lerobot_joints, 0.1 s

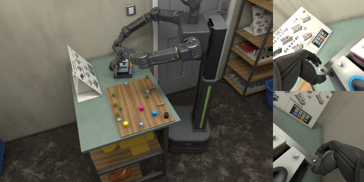R joints 80 49 -103 71 69 -35 34, 651 -325 92, 0 0 -100, 100 5 0, 32, tips 13 17 105, 21 62 105, 6 62 105, -8 36 48, -19 34 44. L joints 77 4 -100 63 45 -62 78, 635 -33 91, 0 0 -100, -100 -6 0, 32, tips 12 -17 104, 19 -61 105, 5 -62 105, -9 -36 48, -18 -35 44. Torso joints 759. Base. Camera 286 1308 1127, 10 -72 -69, -99 -7 -7
{"right_j1.pos": 80.5, "right_j2.pos": 48.6, "right_j3.pos": -102.9, "right_j4.pos": 71.2, "right_j5.pos": 69.3, "right_j6.pos": -35.4, "right_j7.pos": 33.8, "right_grip.pos": 40, "right_thumb_x.pos": 12.8, "right_thumb_y.pos": 17.3, "right_thumb_z.pos": 104.6, "right_index_x.pos": 21.1, "right_index_y.pos": 61.7, "right_index_z.pos": 105.4, "right_middle_x.pos": 5.8, "right_middle_y.pos": 62.0, "right_middle_z.pos": 104.8, "right_ring_x.pos": -8.3, "right_ring_y.pos": 35.7, "right_ring_z.pos": 48.1, "right_little_x.pos": -18.5, "right_little_y.pos": 34.3, "right_little_z.pos": 44.0, "left_j1.pos": 77.5, "left_j2.pos": 4.4, "left_j3.pos": -99.7, "left_j4.pos": 63.1, "left_j5.pos": 45.3, "left_j6.pos": -62.4, "left_j7.pos": 78.4, "left_grip.pos": 40, "left_thumb_x.pos": 12.1, "left_thumb_y.pos": -16.7, "left_thumb_z.pos": 104.3, "left_index_x.pos": 19.4, "left_index_y.pos": -61.1, "left_index_z.pos": 105.3, "left_middle_x.pos": 4.8, "left_middle_y.pos": -61.7, "left_middle_z.pos": 105.3, "left_ring_x.pos": -8.9, "left_ring_y.pos": -35.7, "left_ring_z.pos": 48.0, "left_little_x.pos": -18.5, "left_little_y.pos": -34.6, "left_little_z.pos": 43.9, "t1.pos": 759.2, "forward.pos": 0.0, "left.pos": 0.0, "turn_left.pos": 0.0}

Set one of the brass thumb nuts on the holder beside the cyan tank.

{"right_j1.pos": 85.4, "right_j2.pos": 51.2, "right_j3.pos": -101.4, "right_j4.pos": 75.6, "right_j5.pos": 71.5, "right_j6.pos": -41.3, "right_j7.pos": 32.3, "right_grip.pos": 47, "right_thumb_x.pos": 12.9, "right_thumb_y.pos": 13.3, "right_thumb_z.pos": 104.5, "right_index_x.pos": 20.6, "right_index_y.pos": 64.2, "right_index_z.pos": 105.4, "right_middle_x.pos": 5.8, "right_middle_y.pos": 64.6, "right_middle_z.pos": 104.7, "right_ring_x.pos": -8.4, "right_ring_y.pos": 33.8, "right_ring_z.pos": 53.4, "right_little_x.pos": -18.0, "right_little_y.pos": 33.4, "right_little_z.pos": 47.9, "left_j1.pos": 82.6, "left_j2.pos": 6.5, "left_j3.pos": -97.9, "left_j4.pos": 68.3, "left_j5.pos": 49.2, "left_j6.pos": -67.0, "left_j7.pos": 77.3, "left_grip.pos": 48, "left_thumb_x.pos": 12.1, "left_thumb_y.pos": -13.0, "left_thumb_z.pos": 104.3, "left_index_x.pos": 19.4, "left_index_y.pos": -64.1, "left_index_z.pos": 105.3, "left_middle_x.pos": 4.8, "left_middle_y.pos": -64.8, "left_middle_z.pos": 105.3, "left_ring_x.pos": -8.9, "left_ring_y.pos": -34.4, "left_ring_z.pos": 51.9, "left_little_x.pos": -17.4, "left_little_y.pos": -32.7, "left_little_z.pos": 48.3, "t1.pos": 758.6, "forward.pos": 0.1, "left.pos": -0.1, "turn_left.pos": 0.0}
